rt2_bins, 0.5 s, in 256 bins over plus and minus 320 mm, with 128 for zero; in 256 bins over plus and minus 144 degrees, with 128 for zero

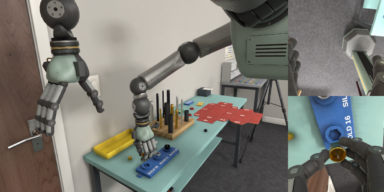R 482 77 54, 0 -1 -100, -99 15 0, 24, tips 0 -19 144, 23 14 145, 0 23 147, -23 14 145. L 407 420 367, 0 0 -100, 0 -100 0, 126, tips 0 76 145, 23 -74 147, 0 -74 147, -23 -74 147. Base. Camera 3 647 524, 61 -75 -26, -78 -62 -4

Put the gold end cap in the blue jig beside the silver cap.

0 128 127 125 128 129 128 237 128 128 128 128 128 128 128 128 128 128 128 128 128 128 128 128 128 128 0 128 128 128 128 128 128 128 128 128 128 128 128 128 128 128
